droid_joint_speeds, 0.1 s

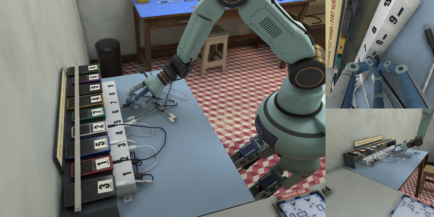R joints 31 35 117 129 51 25, 552 -189 35, 86 15 -48, -49 -2 -87, 5, tips 0 -16 147, 2 3 142, -13 1 147. Torso joints 203. Base. Camera 615 573 672, -18 -73 -66, -97 25 0

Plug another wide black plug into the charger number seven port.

[-0.02, -0.04, 0.00, 0.00, -0.03, 0.03, 0.94, 0.000, 0.000, 0.000, 0.000, 0.000, 0.000, 0.000, 0.000, 0.000, 0.000, 0.000, 0.000, 0.00]
